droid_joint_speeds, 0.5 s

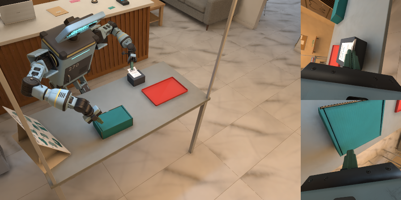R joints 135 47 -125 87 -59 45 45, 615 -257 963, 29 40 -87, 27 84 47, 0. L joints 135 121 -135 127 127 -36 -148, 338 366 910, 59 -67 -46, -50 15 -86, 0. Torso joints 430. Base. Camera 1468 -903 2178, -42 58 -70, 79 61 4

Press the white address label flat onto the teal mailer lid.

[0.00, 0.00, 0.00, 0.00, 0.00, 0.00, 0.00, 1.00, -0.15, -0.17, 0.58, 0.15, -0.06, -0.06, 0.57, 1.00, 0.000, 0.000, 0.000, 0.000]
